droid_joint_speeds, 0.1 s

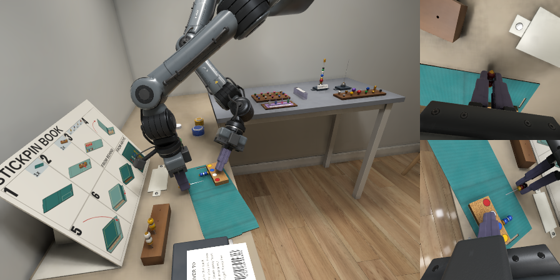R joints 43 -9 -112 64 3 -62 53, 414 192 36, 68 19 -70, 67 -54 50, 0. L joints 68 3 -120 31 -64 16 -73, 544 182 34, -15 5 -99, -32 -95 0, 12. Torso joints 726. Base. Camera 748 651 453, -49 -73 -48, -80 59 -8

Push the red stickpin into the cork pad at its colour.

[0.00, 0.01, 0.00, 0.00, 0.00, 0.00, 0.00, 1.00, -0.03, 0.07, 0.05, 0.13, 0.05, -0.10, 0.04, 1.00, 0.001, 0.000, 0.000, 0.00]
